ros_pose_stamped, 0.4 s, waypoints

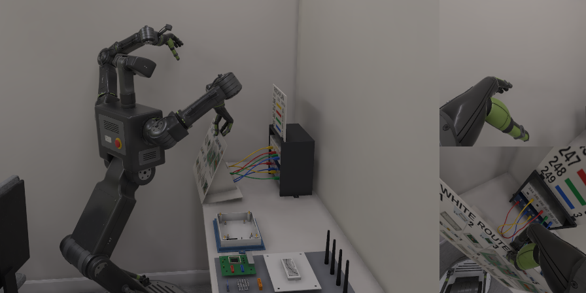R 448 -99 271, -34 16 -93, 84 -40 -37, 0, tips 14 37 124, 21 50 126, 5 49 124, -12 47 121, -28 48 109. L 435 166 646, 65 -10 -75, -65 -59 -48, 96, tips 15 12 123, 21 -106 124, 4 -107 126, -13 -107 122, -28 -104 102. Base. Camera -969 -1633 905, 64 70 -32, 73 -68 -2
right_pose: {position: {x: 0.4483, y: -0.0992, z: 0.2707}, orientation: {x: -0.831, y: -0.523, z: 0.101, w: 0.161}}
right_gripper: {position: 0.0000}
right_thumb: {thumb_x: 0.0144, thumb_y: 0.0373, thumb_z: 0.1237}
right_index: {index_x: 0.0211, index_y: 0.0500, index_z: 0.1255}
right_middle: {middle_x: 0.0050, middle_y: 0.0487, middle_z: 0.1245}
right_ring: {ring_x: -0.0117, ring_y: 0.0474, ring_z: 0.1211}
right_little: {little_x: -0.0277, little_y: 0.0479, little_z: 0.1086}
left_pose: {position: {x: 0.4352, y: 0.1660, z: 0.6459}, orientation: {x: -0.826, y: 0.440, z: -0.334, w: 0.115}}
left_gripper: {position: 0.0960}
left_thumb: {thumb_x: 0.0150, thumb_y: 0.0122, thumb_z: 0.1229}
left_index: {index_x: 0.0209, index_y: -0.1059, index_z: 0.1241}
left_middle: {middle_x: 0.0042, middle_y: -0.1065, middle_z: 0.1256}
left_ring: {ring_x: -0.0127, ring_y: -0.1073, ring_z: 0.1216}
left_little: {little_x: -0.0281, little_y: -0.1041, little_z: 0.1024}
base: {forward: 0.0000, left: 0.0000, turn_left: 0.000}

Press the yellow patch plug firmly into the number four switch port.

right_pose: {position: {x: 0.4469, y: -0.1007, z: 0.2727}, orientation: {x: -0.832, y: -0.519, z: 0.101, w: 0.165}}
right_thumb: {thumb_x: 0.0107, thumb_y: 0.0640, thumb_z: 0.1119}
right_index: {index_x: 0.0186, index_y: 0.0319, index_z: 0.1169}
right_middle: {middle_x: 0.0050, middle_y: 0.0417, middle_z: 0.1205}
right_ring: {ring_x: -0.0115, ring_y: 0.0459, ring_z: 0.1204}
right_little: {little_x: -0.0281, little_y: 0.0480, little_z: 0.1087}
left_pose: {position: {x: 0.4354, y: 0.1663, z: 0.6458}, orientation: {x: -0.827, y: 0.439, z: -0.333, w: 0.113}}
left_thumb: {thumb_x: 0.0151, thumb_y: 0.0122, thumb_z: 0.1229}
left_index: {index_x: 0.0209, index_y: -0.1054, index_z: 0.1239}
left_middle: {middle_x: 0.0041, middle_y: -0.1064, middle_z: 0.1256}
left_ring: {ring_x: -0.0127, ring_y: -0.1072, ring_z: 0.1217}
left_little: {little_x: -0.0281, little_y: -0.1041, little_z: 0.1025}
base: {forward: -0.0002, left: -0.0001, turn_left: 0.000}
